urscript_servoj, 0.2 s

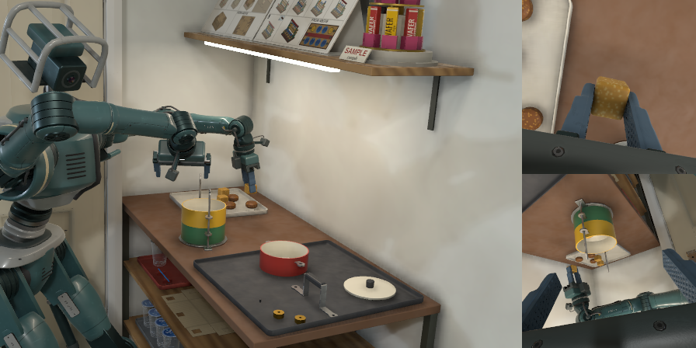R joints -51 146 60 102 -17 55 111, 399 -10 290, -22 68 -70, -95 -30 0, 110. L joints 77 76 -72 95 -102 88 56, 463 476 129, 16 12 -98, 61 -79 0, 32. Torso joints 368. Base. Camera 941 -1549 725, -21 94 -26, 97 23 5
servoj([-0.8984, 2.5462, 1.0517, 1.7730, -0.3024, 0.9650, 1.9356]) # right
rq_move(0) # right
servoj([1.3401, 1.3333, -1.2649, 1.6638, -1.7819, 1.5442, 0.9747]) # left
rq_move(182) # left
set_torso([0.368])
set_base([0.000, 0.000, 0.0000])

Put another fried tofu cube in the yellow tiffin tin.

servoj([1.3485, 1.3212, -1.2442, 1.8277, -1.7726, 1.6192, 1.1664]) # left
rq_move(183) # left
